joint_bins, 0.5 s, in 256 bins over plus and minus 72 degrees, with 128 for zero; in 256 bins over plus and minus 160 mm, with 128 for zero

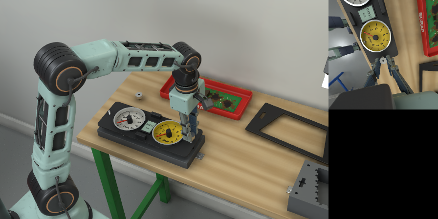R joints 24 12 5 107 -1 61 -112, 434 -148 72, -1 0 -100, 100 5 -1, 22. Torso joints 256. Base. Camera -358 -755 1163, 53 47 -70, 59 -80 -9

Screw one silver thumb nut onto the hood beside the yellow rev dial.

128 129 128 129 128 126 128 22 128 128 128 128
